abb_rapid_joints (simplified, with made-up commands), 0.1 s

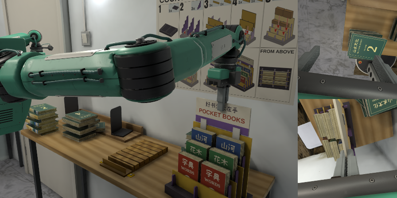R joints 112 77 -103 85 94 -99 -78, 536 -609 1080, 1 1 -100, 100 -9 0, 3. L joints 132 85 -116 114 -81 102 -151, 441 491 1096, 1 0 -100, 0 -100 0, 110. Torso joints 628. Base. Camera -147 -945 1283, 70 67 -24, 69 -73 -1
T_ROB_R: MoveAbsJ [112.3,77.4,-102.9,84.6,94.5,-98.9,-77.8], v10, fine, tool0;
T_ROB_R: g_MoveTo 2.6;
T_ROB_L: MoveAbsJ [131.6,85.2,-115.9,113.8,-80.8,102.4,-151.1], v10, fine, tool0;
T_ROB_L: g_MoveTo 110.0;
Set_torso [628.1];
Set_base [0.0,0.0,0.0];

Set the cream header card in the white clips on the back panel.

T_ROB_R: MoveAbsJ [111.7,77.4,-103.2,84.5,94.6,-98.4,-77.9], v50, fine, tool0;
T_ROB_R: g_MoveTo 0.3;
T_ROB_L: MoveAbsJ [131.6,85.0,-115.8,113.7,-80.7,102.4,-151.0], v10, fine, tool0;
